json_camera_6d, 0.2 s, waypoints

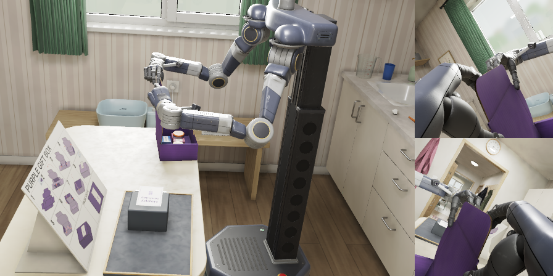R -206 -209 1979, 4 90 -43, -3 -42 -91, 78, tips 16 0 124, 23 93 126, 6 93 125, -10 40 65, -21 39 59. L -176 -134 1824, -21 23 95, 23 96 -18, 79, tips 16 1 124, 23 -93 126, 6 -93 125, -10 -40 66, -22 -39 59. Base. Camera 1747, 7 -90 -43
{"right": {"position": [-0.206, -0.209, 1.979], "rotation": [0.999, -0.053, -0.007, -0.029, -0.424, -0.905], "gripper": 0.078, "thumb": [0.016, 0.000, 0.124], "index": [0.023, 0.093, 0.126], "middle": [0.006, 0.093, 0.125], "ring": [-0.010, 0.040, 0.065], "little": [-0.021, 0.039, 0.059]}, "left": {"position": [-0.176, -0.134, 1.824], "rotation": [0.951, -0.180, 0.252, 0.229, 0.957, -0.179], "gripper": 0.079, "thumb": [0.016, 0.001, 0.124], "index": [0.023, -0.093, 0.126], "middle": [0.006, -0.093, 0.125], "ring": [-0.010, -0.040, 0.066], "little": [-0.022, -0.039, 0.059]}, "base": [0.000, 0.000, 0.000]}

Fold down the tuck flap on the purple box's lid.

{"right": {"position": [-0.198, -0.209, 1.979], "rotation": [0.993, 0.021, 0.114, 0.113, -0.417, -0.902], "gripper": 0.078, "thumb": [0.015, 0.000, 0.124], "index": [0.023, 0.093, 0.125], "middle": [0.006, 0.093, 0.125], "ring": [-0.009, 0.040, 0.065], "little": [-0.021, 0.039, 0.058]}, "left": {"position": [-0.169, -0.135, 1.826], "rotation": [0.970, -0.035, 0.241, 0.093, 0.968, -0.233], "gripper": 0.078, "thumb": [0.015, 0.000, 0.124], "index": [0.024, -0.093, 0.126], "middle": [0.006, -0.093, 0.125], "ring": [-0.010, -0.040, 0.065], "little": [-0.021, -0.039, 0.059]}, "base": [0.000, 0.000, 0.000]}
